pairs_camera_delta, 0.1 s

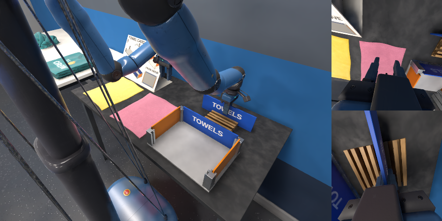R 330 4 991, 1 77 63, 69 -47 56, 10. L 0 -195 1043, 1 77 64, 73 43 -54, 42. Base. Camera 1502, -1 -77 -64

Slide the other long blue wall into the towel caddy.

R: position x=+0 y=-13 z=-11 grip=-10 | L: position x=+0 y=+0 z=+0 | base forward=+0 left=+0 turn_left=+0.0
